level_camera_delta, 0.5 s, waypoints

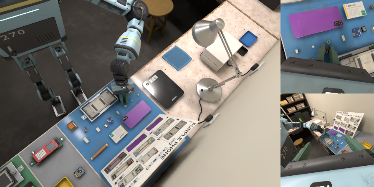R -478 631 222, 94 27 21, 21 2 -98, 110. L 36 1011 379, 16 84 -52, -96 1 -28, 16. Base. Camera 1027, 11 91 39, 99 -12 0

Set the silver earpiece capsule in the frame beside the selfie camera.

R500500500500500500500 L500500500500499500496 B500500500
